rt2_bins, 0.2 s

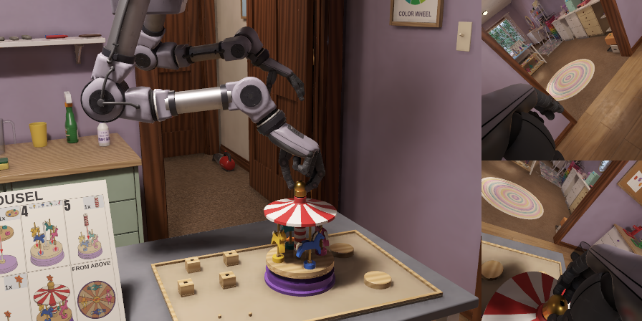R 318 -283 233, 0 0 -100, 98 -20 0, 21, tips 14 27 124, 22 64 125, 5 63 125, -12 42 56, -28 39 51. L 359 351 311, 7 0 -100, -100 -2 -7, 96, tips 15 12 123, 26 -105 124, 5 -106 125, -16 -106 122, -40 -102 103. Base. Camera 140 -1402 612, 4 96 -28, 100 -5 -2

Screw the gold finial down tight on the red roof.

0 128 128 128 128 128 129 237 127 119 131 129 132 129 128 133 130 128 128 128 128 128 128 128 128 128 128 128 128 0 128 128 128 128 128 128 128 128 128 128 128 128 128 128 128 128 128 128
